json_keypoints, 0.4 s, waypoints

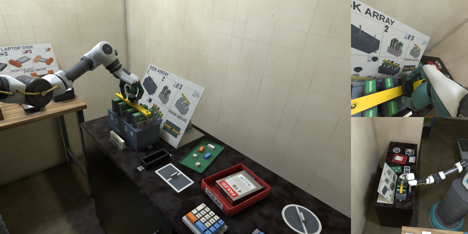R 644 -412 200, 0 0 -100, 30 -96 0, 42, tips 15 19 124, 24 75 125, 7 75 125, -10 40 66, -21 39 59. Base. Camera -210 -887 638, 84 26 -48, 32 -95 6
{"arm": {"points": [643.5, -411.9, 319.7, 634.8, -382.4, 199.7, 653.0, -441.2, 199.7], "thumb": [14.9, 18.6, 124.4], "index": [23.5, 75.2, 125.4], "middle": [6.8, 75.0, 125.2], "ring": [-9.7, 40.0, 66.4], "little": [-21.0, 39.5, 59.2]}, "base": [0.0, 0.0, 0.000]}

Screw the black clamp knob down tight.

{"arm": {"points": [643.5, -413.5, 320.0, 616.2, -398.4, 200.1, 670.2, -427.7, 199.9], "thumb": [14.7, 18.6, 124.4], "index": [23.5, 75.1, 125.4], "middle": [6.7, 75.1, 125.1], "ring": [-9.8, 39.8, 66.3], "little": [-20.7, 39.4, 59.2]}}
